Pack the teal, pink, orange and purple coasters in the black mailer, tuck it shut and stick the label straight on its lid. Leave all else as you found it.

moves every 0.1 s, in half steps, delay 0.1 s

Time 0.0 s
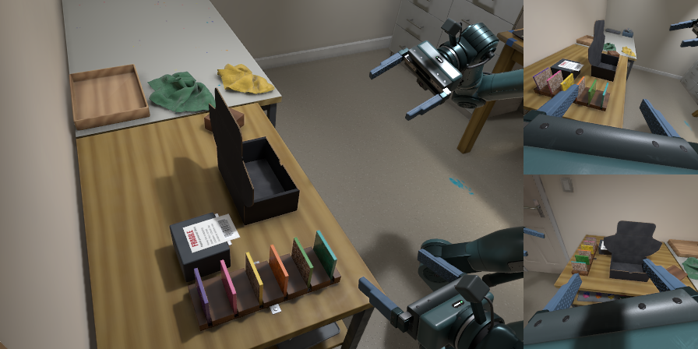C544 R564615423415536461450474583110e644649485 L551636336456530584589504546110e637649258

hold
B500499501
B501497503
B502494506
B504490509
B505487512
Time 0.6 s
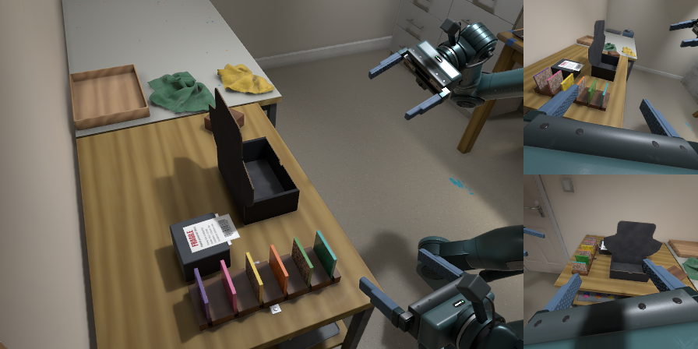C544 R563615423416536460450474582110e643649486 L551636336455530584589504546110e638649259

B506484515
B506482517
B507479520
B509476523
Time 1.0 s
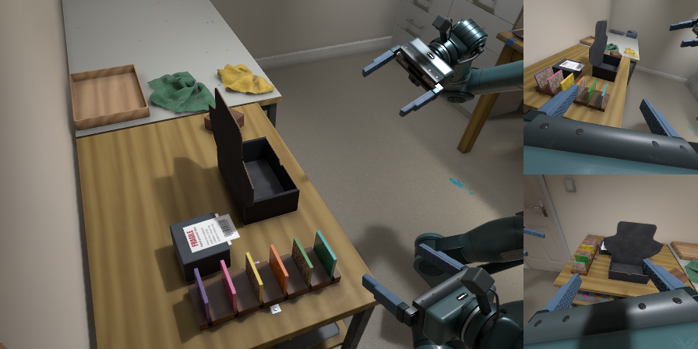C544 R561615426417536456446474580110e637649492 L552636338451530582586504550110e642649265

B510474525
B511472526
B511470529
B512468531
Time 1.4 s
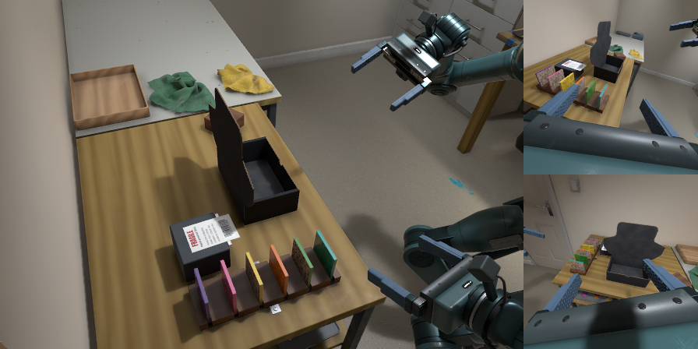C544 R557615429420536451441474576110e627649502 L554636341446530579583504556110e650649275

B513466532
B513464533
B513463535
B514463536
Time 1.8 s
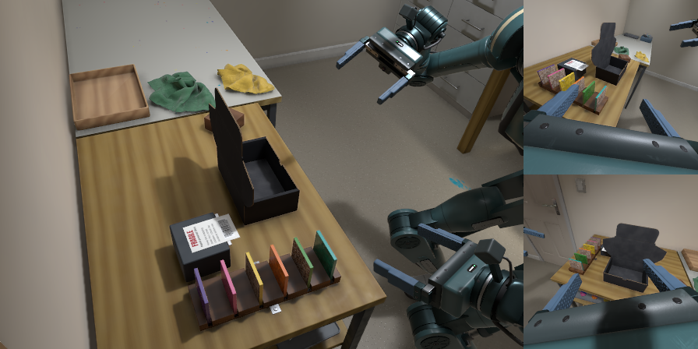C544 R549615435426536443433474570110e613649513 L556636347438530572576504564110e658649290

B515463536
B515462536
B515461537
B514462537
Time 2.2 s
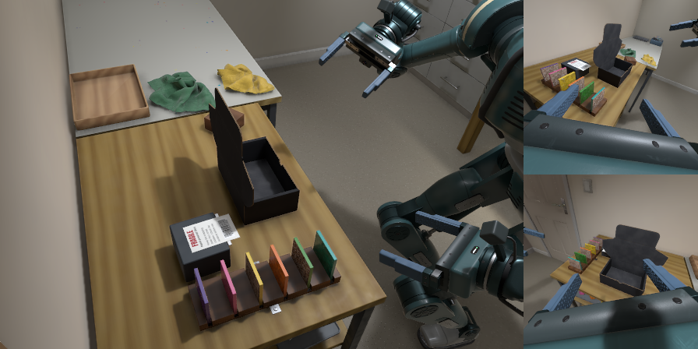C544 R542615439433536435426474562110e596649524 L558636353430530565569504572110e665649308

B514462536
B514463535
B514463535
B514465534
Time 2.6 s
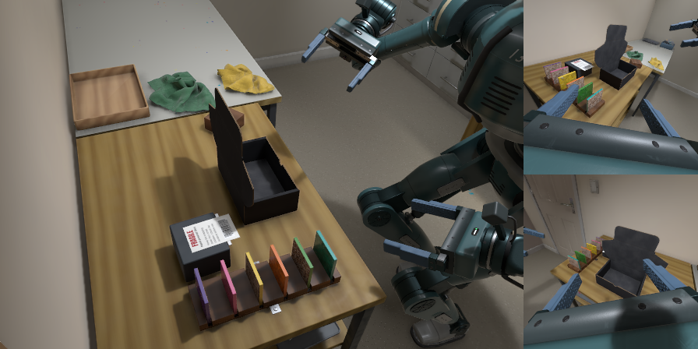C544 R533615443441536428419474553110e578649534 L559636359423530557560504580110e671649326

B513466532
B512467531
B511469529
B511472527
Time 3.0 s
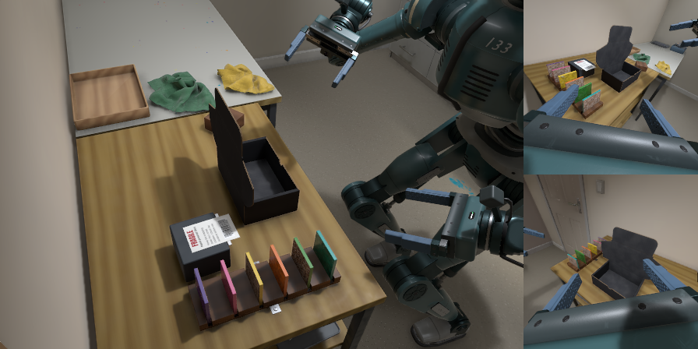C544 R525615446448536422415474545110e561649540 L559636364418530549552504585110e674649343

B510474525
B509476523
B507478521
B506481518
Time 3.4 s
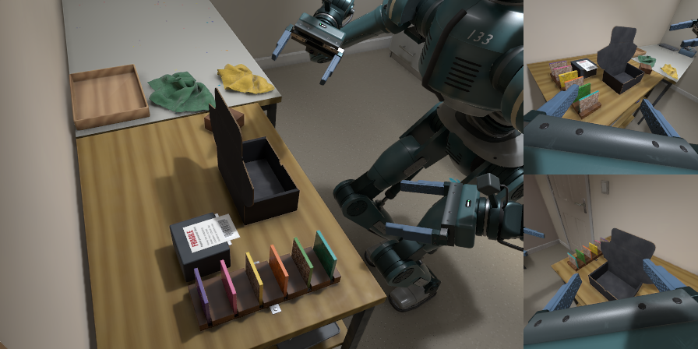C544 R519615447455536418411474538110e547649544 L559636369414530542545504589110e675649356

B506484515
B505487512
B504490510
B502493507
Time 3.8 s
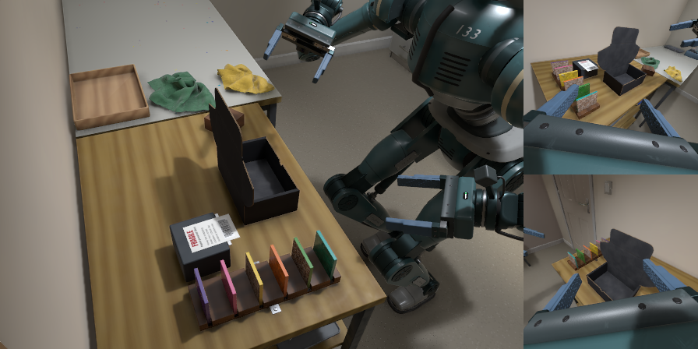C544 R515615447458536416410474534110e538649546 L559636371413530538541504591110e675649365

hold
hold
hold
hold
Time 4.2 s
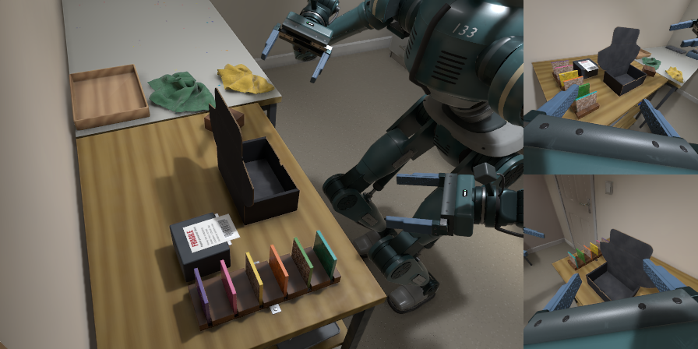C544 R514615448460536416409474532110e536649547 L559636372412530537540504592110e675649367

hold
L497502501496504500477
L496504500488508500500
L493508500481514500500
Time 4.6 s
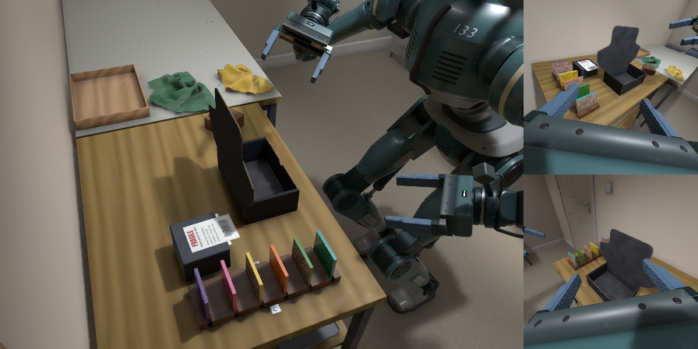C544 R514615448459536416409474532110e536649547 L559636372413531538542506591104e675648366

L492512502474520501500
L489512503471522501500
L489512503469522500500
L490512501471522498500
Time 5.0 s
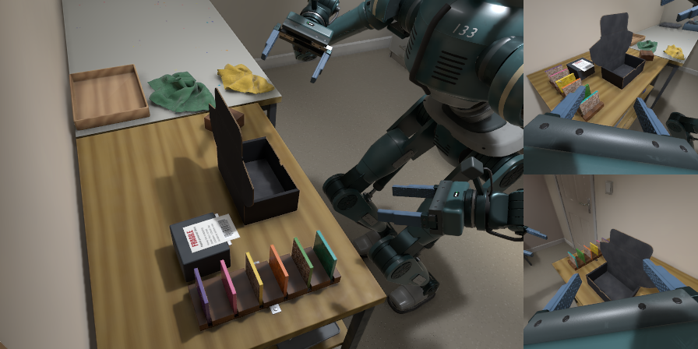C544 R514615448459536416409474532110e536649547 L557638372418537543552521582087e671646361

L490512501469522500500
L488514500469522500500
L488514500469522500500
L489512498469522500500
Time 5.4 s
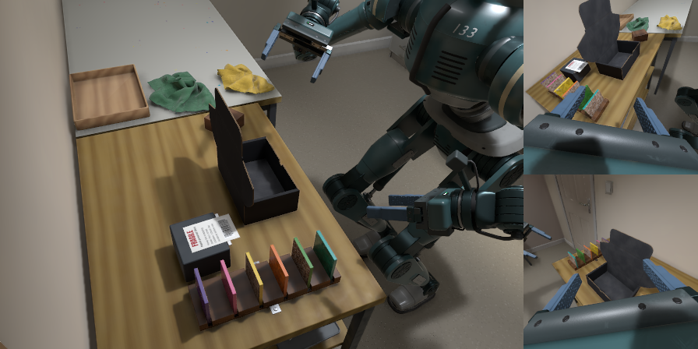C544 R514615448459536416409474533110e536649547 L554641372426549546566540563087e667640354

L489512498469522500500
L489512498469522500500
L489514498471522498500
L489514498471522498500
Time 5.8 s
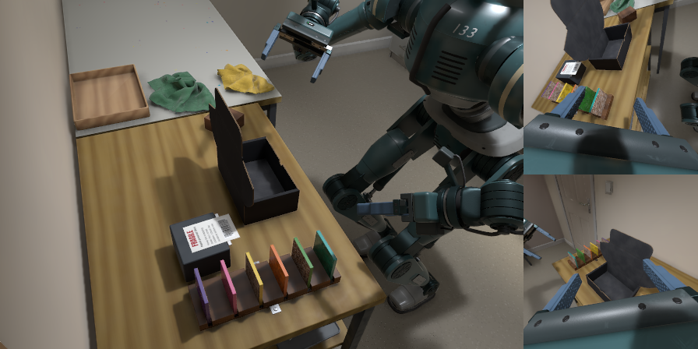C544 R514615448459536416409474533110e536649547 L552644372434560545575553540087e661633347

L489512498471522501500
L489512498471522501500
L489512498469522500500
L489512498469522500500
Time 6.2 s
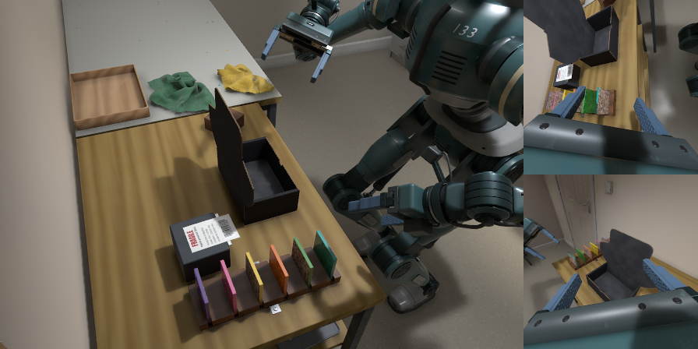C544 R514615448459536416409474533110e536649547 L550647372441570541580559514087e655628343

L489512498469522500500
L488512497469522500500
L488512497471522501500
L489512495471522501500
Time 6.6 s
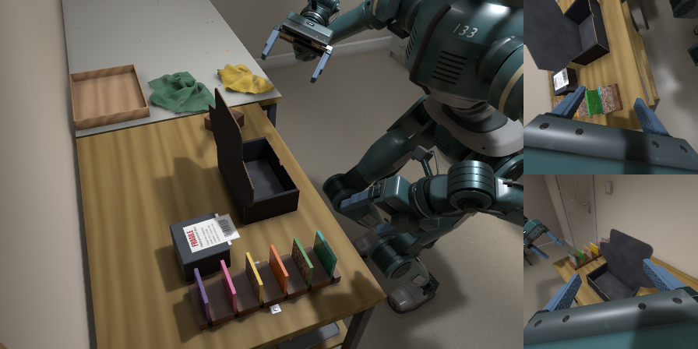C544 R514615448459536416409474533110e536649547 L547649371447577534580559489087e648629342

L489512495469522500500
L488510497469522500500
L488510497471522498500
L487510494471522498500
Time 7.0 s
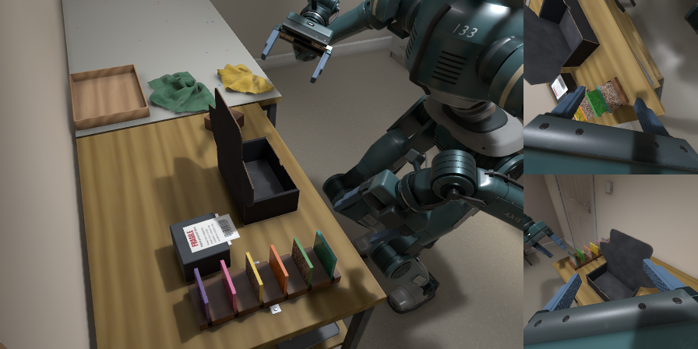C544 R514615448459536416409474533110e536649547 L544652370452585523575553460087e641631342

L487512494469522500500
L489512495469522500500
L488510497471522501500
L486508496471522501500
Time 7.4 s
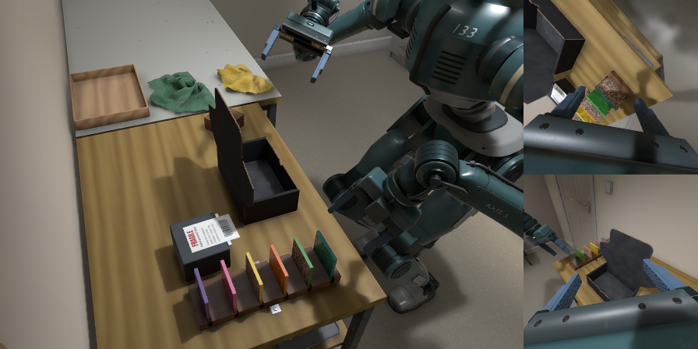C544 R514615448459536416409474532110e536649547 L542655369455589511566541437087e634632342

L487508494469522500500
L487510494469522500500
L486510496469522500500
L486508496469522500500
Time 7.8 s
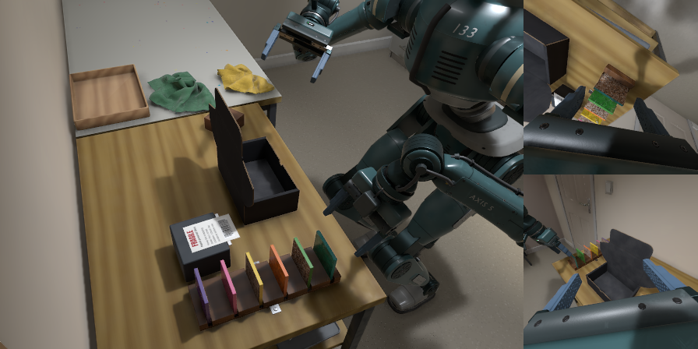C544 R514615448459536416409474532110e536649547 L539657368456590498553524419087e630633343

L487508494471520501500
L489508495474520501500
L490506497477518500500
L492504498484512500500
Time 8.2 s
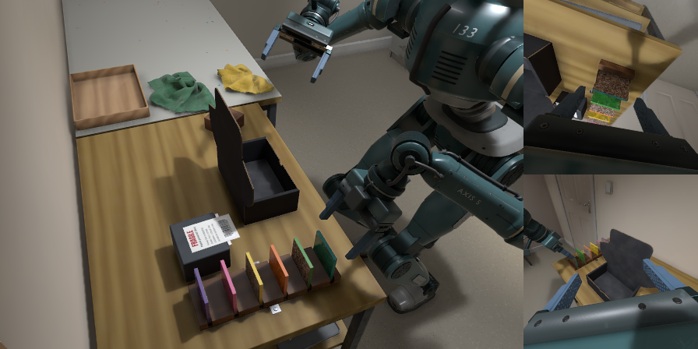C544 R514615448459536416409474532110e536649547 L536659367454588486540506408087e626633343

L494504499490506501500
hold
hold
hold
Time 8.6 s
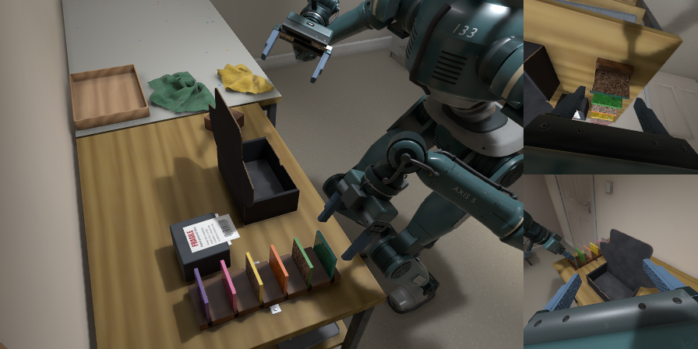C544 R514615448460536416409474532110e536649547 L535659367453587482536500407087e625633344

L497520498
L492540498
L490548497
L492544498500500500482
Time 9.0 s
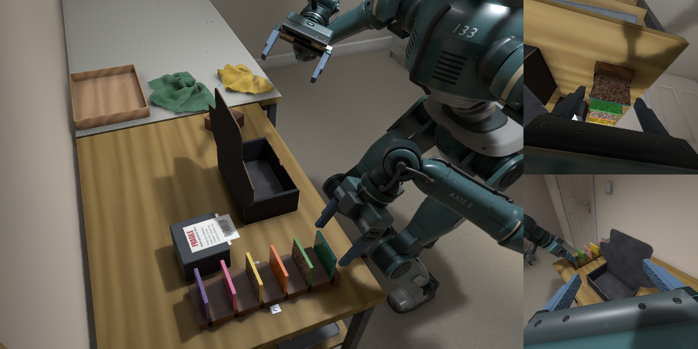C544 R514615448460536416409474532110e536649547 L534665366453587482536500407087e625635344

L495530497
L498512499
hold
hold
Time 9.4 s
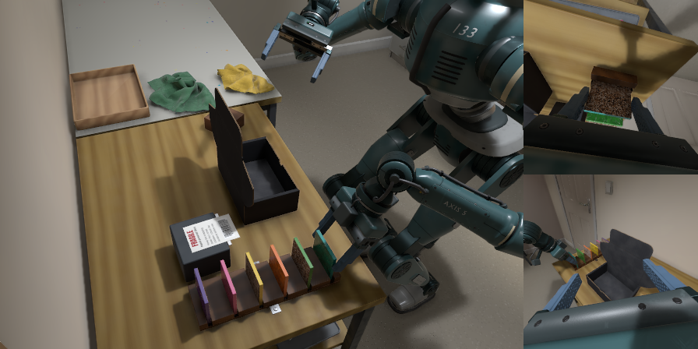C544 R514615448459536416409474532110e536649547 L533670366453586482536500407075e626637345

hold
L500502500500500500493
L500502500500500500504
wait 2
L500484500
L500466500501500498500
L499452502502500497500
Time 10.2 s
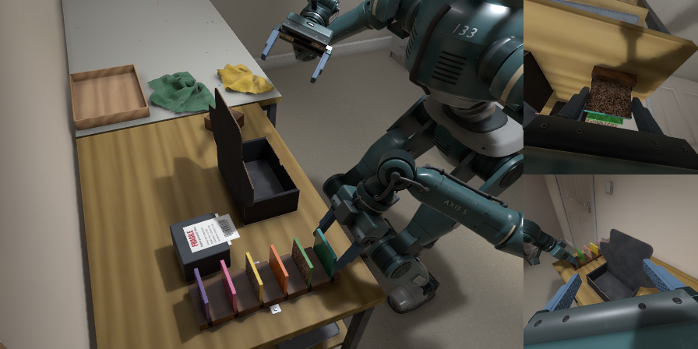C544 R514615448460536416409474532110e536649547 L533668366453587482536500407074e626637345

L497452505502500492500
L487452525506500483500
L475452548510500476500
L464456571510500471500e389476528
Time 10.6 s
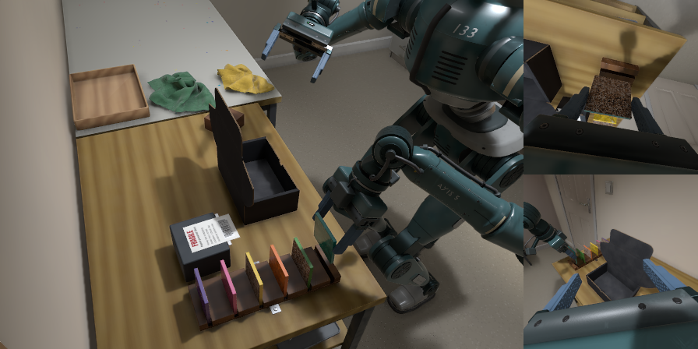C544 R514615448459536416409473533110e536649547 L531657370462591486536500407074e618634345

L455462585509500473500e385450531
L449466591508500479500e395436534
L448474593508500484500e408434540
L447484594506500487500e415434547
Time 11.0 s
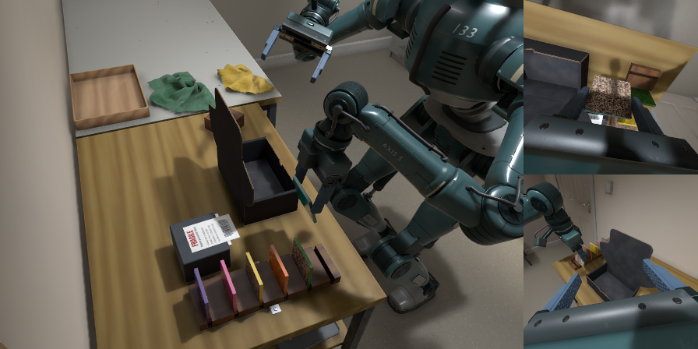C544 R514615448459536416409474533110e536649547 L521650388480598492536500407074e593625353

L446492593503500490500e424450556
L444500592504500493500e431474568
L444508592504500493500e436488578
L451514585503500495500
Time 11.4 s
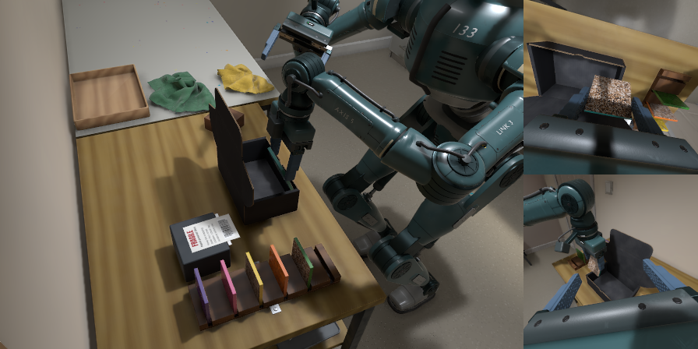C544 R514615448459536416409473533110e536649547 L509649408488599495536500407074e576614365

L458516573502500497500
L470514550
L481510528
L490504513
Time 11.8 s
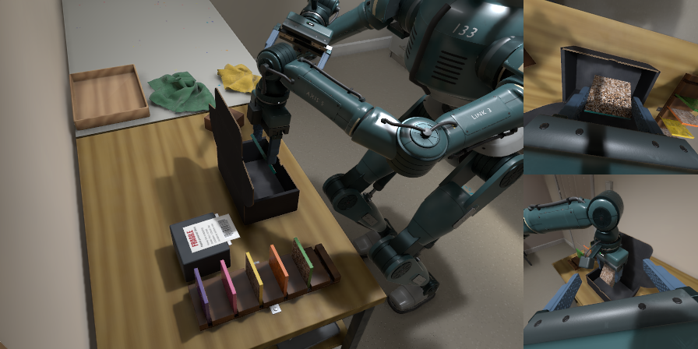C544 R514615448459536416409474533110e536649547 L501652422491599496536499407074e566614381

hold
hold
hold
L503516499501500498509
L503536499
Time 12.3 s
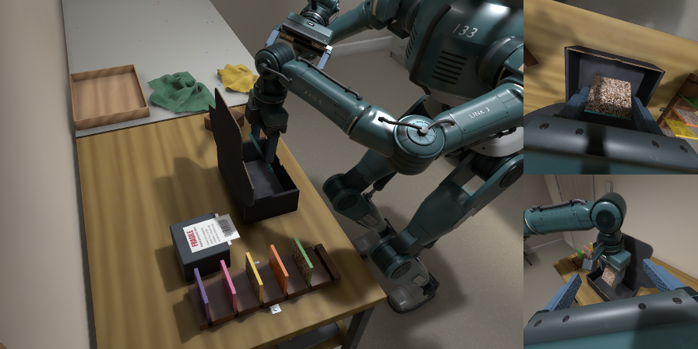C544 R514615448460536416409474532110e536649547 L500652423490599496536500407074e565614382

L503562499502500497500
L503576502502500497500
L504568500500500496500
L502546501
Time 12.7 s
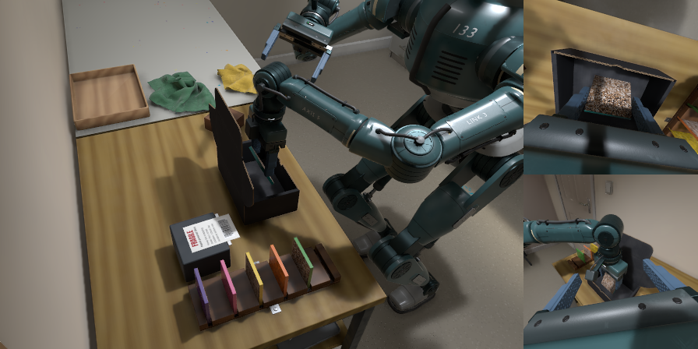C544 R514615448460536416409474532110e536649547 L501664423493600497536500407075e566620383

L496526500
L487518494
L482514491501500503500
L479518492499500506500
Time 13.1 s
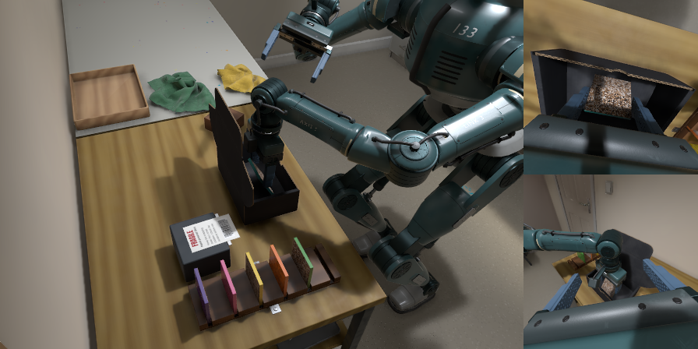C544 R514615448459536416409473532110e536649547 L500672423494600498536500407075e567623384

L481522493497500510500
L484526495495502511500e502504497
L490530497495500511500
L495530497495500511500
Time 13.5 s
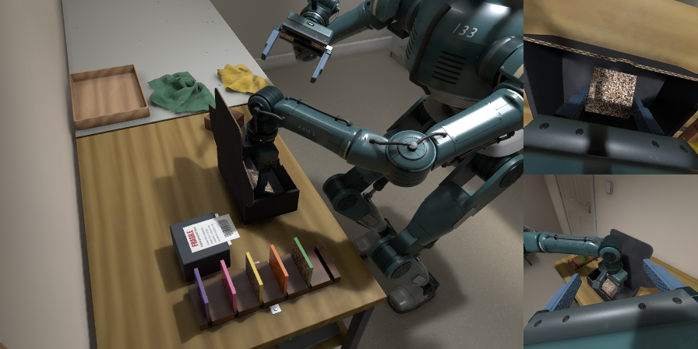C544 R514615448459536416409474532110e536649547 L496676421488599496536500407075e567624385

L501522498495500511500
L502512501497500510513
L502506501
hold
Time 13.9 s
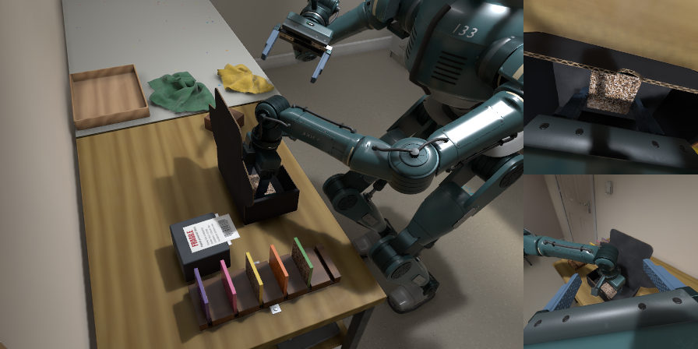C544 R514615448460536416409474532110e536649547 L495681421480598492536500407075e568627383

hold
hold
hold
L500484500
L500464500499500502500
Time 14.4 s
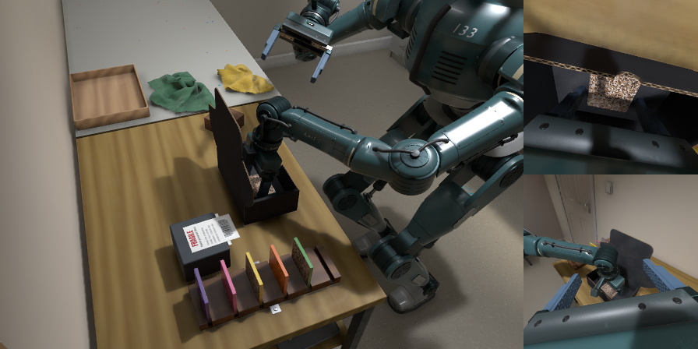C544 R514615448460536416409474532110e536649547 L495681421480598492536500407088e569627383

L501436491498500503500
L504416479498500508500
L509412459497500510500
L516422439497500510500
